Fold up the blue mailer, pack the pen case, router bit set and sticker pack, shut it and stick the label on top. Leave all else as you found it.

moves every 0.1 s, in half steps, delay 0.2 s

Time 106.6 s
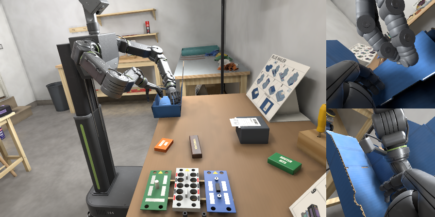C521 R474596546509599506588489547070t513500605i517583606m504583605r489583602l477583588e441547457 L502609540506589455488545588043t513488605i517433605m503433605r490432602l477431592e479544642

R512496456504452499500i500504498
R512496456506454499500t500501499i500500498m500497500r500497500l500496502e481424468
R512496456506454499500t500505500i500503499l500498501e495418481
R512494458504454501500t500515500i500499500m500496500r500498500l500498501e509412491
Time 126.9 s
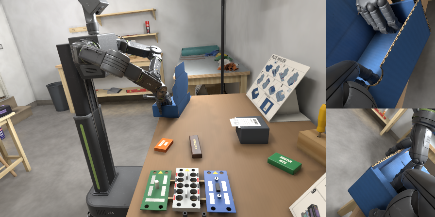C521 R484613526500600498508502600002t515533603i515549605m503546603r490544600l477546592e447527456 L486617562492599507430490570068t512495606i517419607m503409603r490417602l477417588e477544646

R496500501494500485500e500488498 L502518500
R494500501490500473500e497486496 L502518500
R492500501487500468500e491494491
R492500503489498465500e480514485
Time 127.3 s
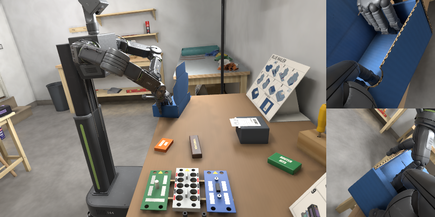C521 R484613526505600496509504600002t515533603i515549605m503546603r490544600l477546592e448526456 L487616561493599507430490570068t512498606i518422607m503412604r490418602l477418589e477544646

R492502503489498465500e471534482
R492502503489500465500e462548479
R494502503486500464500
R494500503489500469500
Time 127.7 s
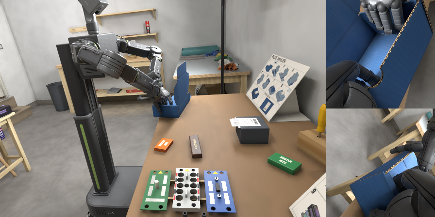C521 R483613526525596489509509599002t514533603i515549605m503546603r490544600l477546592e445527453 L487616561492599507430490570068t512498606i518423607m503413604r490418602l477418589e477544646

R498500500493500479500
hold
R500500500
hold
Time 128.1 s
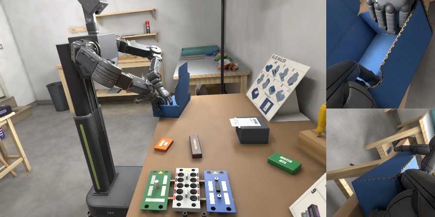C521 R483613526540590484511513599003t514532603i515549604m503546603r490544600l477546592e439534451 L487616561492599507430490570068t512498606i518423607m503413604r490418602l477418589e477544646

hold
L492500503507500503500
L489480506502502502500
L487452506493508493500t500498500i500498499l500501500
L489426506481512483500
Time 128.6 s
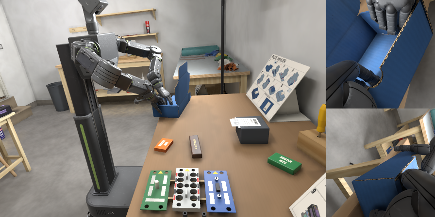C521 R483613526541590484511513599003t514532603i515549604m503546603r490544600l477546592e439535451 L487616561493599507430490570068t512498606i518422607m503412604r490418602l477418589e477544646

L489414506472516476500t500497500i500500499m500501500
L493414505470520474500t500497500i500499499m500501500
L500426502470524478500t500505498i500494498m500504500r500504500l500513503
L510442497473528482500t500500499i500499498m500509500r500510500e482470541
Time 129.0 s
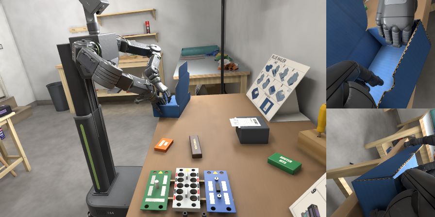C521 R484613526541590484511513599003t514532603i515549604m503546603r490544600l477546592e438535450 L486606562501600499434502575064t512495606i517423608m503414606r490418602l477419589e474541653

Rt497527486m501490494r500499500 L521462489478534487500t500496499i500501498m500511500r500511500
L528480482482538491500t500492499m500511500r500511500
L531492479487542494500t500492500i500506499m500512500r500505500l500501500
L533494477487544496500t500498500i500509500m500505500r500504500
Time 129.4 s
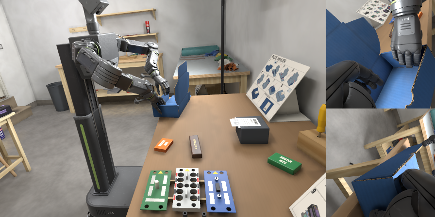C521 R483613526541590484511513599003t514532603i515549604m503546603r490544600l477546592e438535450 L487595561511598481448522583059t512495605i517424607m503422605r490427602l477431592e471536661

L533494477487544496500t500498500i500508500m500505500
L535494475487544496500t501491499i500502500r500502500l500501500
L532498459487544496500t500499500i500501500r500502500l500502500
L529502439488544498500t500496500i500505500m500506500r500505500l500505500
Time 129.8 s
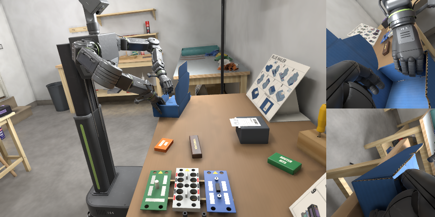C521 R483613526541590483511513598003t514532603i515549604m502546603r489544600l477546592e438535450 L493594556508595471472530591044t512489605i517433606m503432606r490433603l477432592e475528658

L524508419490544500500t500498500
L521512412490542500500t500499500i500503500m500502500
L508512416492532499500t501486497i500508498m500504499
L495514426494520499500t500499500i500502500m500501500
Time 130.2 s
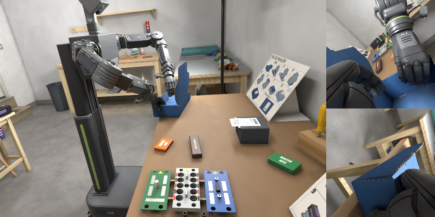C521 R484613526541590483511513598003t514532603i515549604m502546603r489544600l477546592e438535450 L499595547501593463498537593034t513484605i517437606m503438606r490437603l477436592e484518641

L482514436m500501500
L479514444
L484508462500500500500i500499500
L491504481
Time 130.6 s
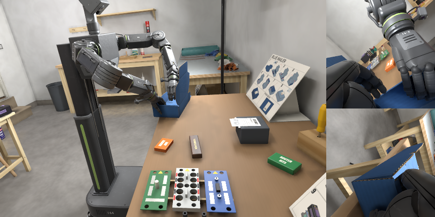C521 R484613526541590484511513599003t513532603i515549604m502546603r489544600l477546592e438535450 L499597533495591460512541591027t513479604i517440606m503440605r490438603l477437592e487519624

hold
hold
hold
hold
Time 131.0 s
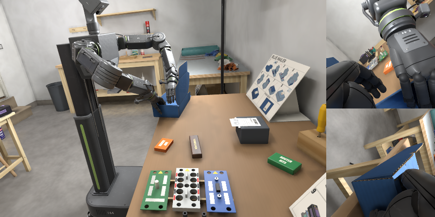C521 R484613526541590484511513599003t513532603i515549604m502546603r489544600l477546592e438535450 L498598527494591460512540591030t513482605i517439606m503440605r490438603l477437592e488521620

hold
L497498505
hold
hold
hold
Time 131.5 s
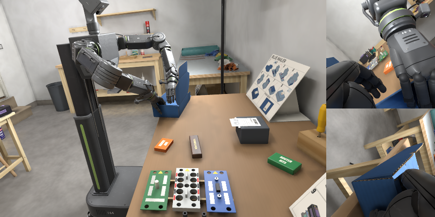C521 R483613526541590484511513599003t513532603i515549604m502546603r489544600l477546592e438535450 L497598527494591460512541591030t513482605i517439606m503440605r490438603l477437592e488521620

L500506502
L502512502500498500500
L502516502
L500514500
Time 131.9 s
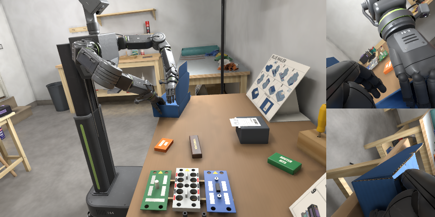C521 R483613526541590484511513599003t513532603i515549604m502546603r489544600l477546592e438535450 L498599528494591460512541591030t513482605i517439606m503440605r490438603l477437592e488521621

R498502502 L498512500
L498510500
R498504502 L498510502
R498506502 L496510503
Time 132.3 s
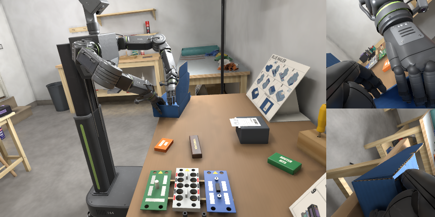C521 R484613526541590484511513599003t513532603i515549604m502546603r489544600l477546592e438535450 L498602528495591460511541591030t513482605i517439606m503440605r490438603l477437592e487523620

R498508500 L496512503
R498510500 L498514500i500501500
R498510500 L498514500
R498512502 L498516500i501503500m500498501
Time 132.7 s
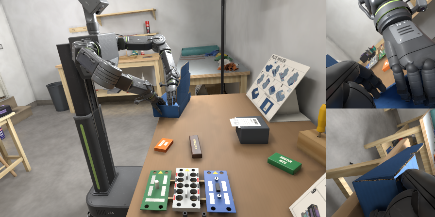C521 R483614526541590484512513599003t513532604i515549604m502546603r489544600l477546592e438535451 L498602528495591459511541590030t513482605i517437606m503440605r490438603l477437592e487524620

Rt500528486i501483492r500498499 Li501504499
Li501505499
Ri500485494 Li500506499
Ri496490496r501500501 Li500507500
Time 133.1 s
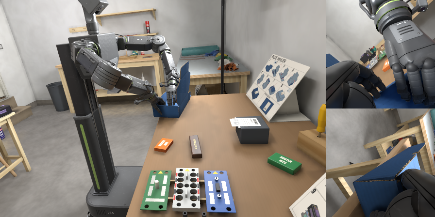C521 R483614526541590484512513598003t512531604i520548604m502545602r489543600l477546592e438536451 L498603528495591458511542590031t513482605i518435605m503440605r490438603l477437592e487525620

Li500508500m500498501
Rt500531484i496489496m502493496 L498510498i500509500
Rt501530485i497487495r500498499 L498498498i500510499m501498501
Rt502530485i498486494 L498484500i500511499m501497501
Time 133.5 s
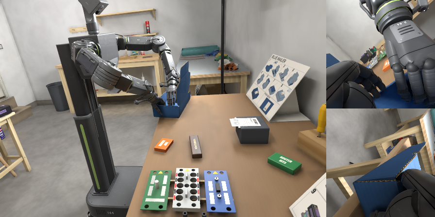C521 R483614526541590483512513598004t512530604i519549605m502545602r490543601l477546592e438536451 L498603528495591458511542590032t513482605i518435605m503440605r490438603l477437592e487526620

R500508500 L496478499510506497500
Rt503529485i499485494m500491495 L496478499517512495500i500507499
L493482497523518494500i500497500m499501500e500434447
L495488497527522494500i500494501e496438434
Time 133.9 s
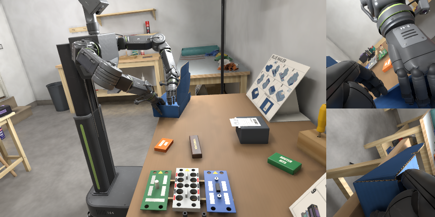C521 R483614526541590483512513598004t512531604i518549605m505546603r490543601l477546592e438536451 L498600528495592461513539591028t513482605i518446605m504438606r490438603l477437592e487523620

L495490497527524494500i500494501e492446434
Rt504529485m499490494r501497499 L496492499527522494500e490454435
L496498501519516495500e493478456
L498506500
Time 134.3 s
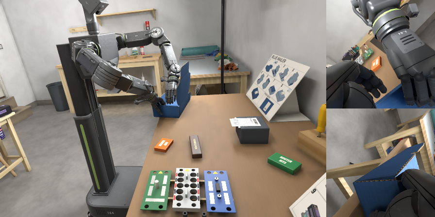C521 R483614526541590484512513599004t512531604i518549605m505546603r490543601l477546592e438536451 L497599527494597477526524593030t513482605i518440605m503439606r490438603l477437592e487512610

Rt505529485m501492495 L500512502
L500514502
L498514502e503522508
L498514502
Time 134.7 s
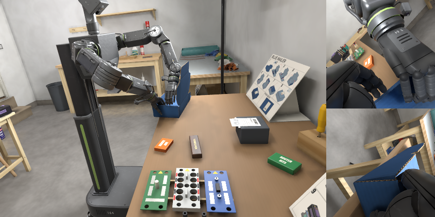C521 R483614526541590484511513599003t512531604i518549605m502545602r490543601l477546592e438536451 L497600528495598483531517593030t513482605i518440606m503439606r490438603l477437592e486510604

R500510500 L498514502
R500512500 L498518502
R500514500t506529485m502493496r500496498 L498520502e502524502
R500516500 L498522502e502526502
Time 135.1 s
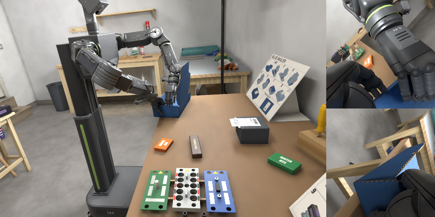C521 R483614526541590483511513599003t512531604i518549605m502545602r490543601l477546592e438536451 L497601527495598483531518593030t513482605i518440605m503439605r490438603l477437592e487512606

L500524502m501500501e500522502
R500516498t505532481i499483492m500495499r500499500 L501526504i500499500e500520500
R500516498 Le500516498
hold
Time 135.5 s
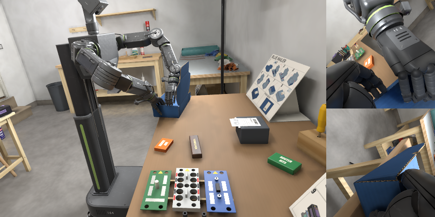C521 R483615526542589483511513599003t513531604i518548605m504545602r490542600l477546592e438536451 L497601527494598481531519593030t513482605i518440605m503439604r490438603l477437592e487514607

Li499500501
L498524500m500501502
hold
Li499500501m501501503
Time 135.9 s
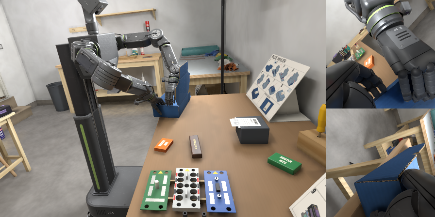C521 R483615526542589484511513599003t512531603i517548605m503546603r490543601l477546592e438537451 L497601528494598481531520593030t513482605i518439605m503439604r490438603l477437592e487515608

R500510498 L498516502
R500506498 L498508502
R500504498500496502500 L497506505506496499500e500496502
R498506498500492502500 L495506505506492499500e501502508
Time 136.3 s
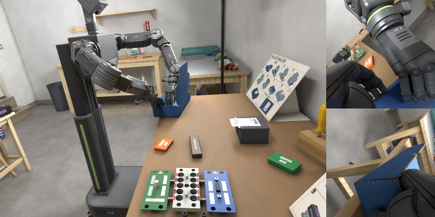C521 R483615526542589484511513599003t512531603i517549605m503546603r490543601l477546592e438537451 L497601528494598481531520593030t513482605i518439606m503439605r490438603l477437592e487515608

R498506498500488500500 L493508509504488499500m500501502
R496506501500486500500 L494508511502486500500
R496506501498486500500 L492508511502486502500m500502501
R496506501498486500500t504531483m500493497r501497499 L492510511502486502500
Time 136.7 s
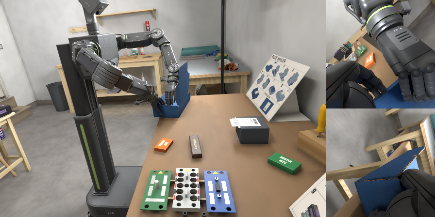C521 R483614526542590486507512599003t513532603i517549605m503546604r490543601l477546592e439535451 L497600528496598482527518595031t513482605i517439606m504438606r490438603l477437592e487514610

R494506501498486500500 L492510511502486502500m500505500
R494506501498486500500 L492510511502488500500
R494506503498488500500i499481491r500499500 L494510511502490500500m501508499
Lm501509499
